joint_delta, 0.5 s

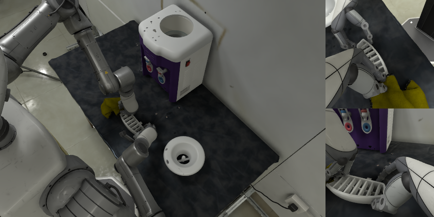R joints 8 33 -64 121 -17 -60 103, 442 -25 30, 11 56 -82, 98 -19 0, 39, tips 14 23 134, 24 77 136, 7 77 136, -12 71 131. L joints 91 37 -122 119 76 -38 4, 460 108 58, -1 50 -86, 16 85 50, 0, tips 16 -37 135, 26 -52 135, 6 -54 137, -11 -51 131. Torso joints 763. Base. Camera 100 -424 1088, 41 32 -85, 64 -77 1

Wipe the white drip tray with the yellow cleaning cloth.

R500500500500501500500485t499518496i499490498m500494498r500500500 L490502499516467495529500t503472489i495513494m499510494r500500501 B500500500
